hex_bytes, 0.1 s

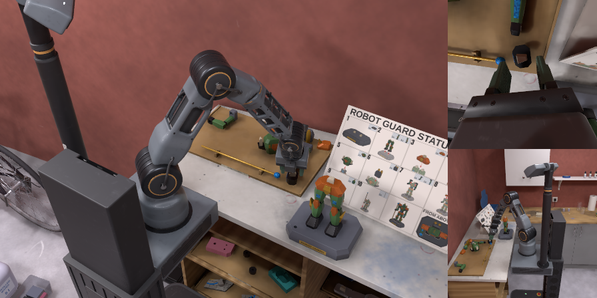R 181 1042 1138, 10 94 32, 96 -1 -26, 48. Base. Camera 1121, -2 64 77, 100 4 0

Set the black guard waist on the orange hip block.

7FB8018558008008007D3800800800
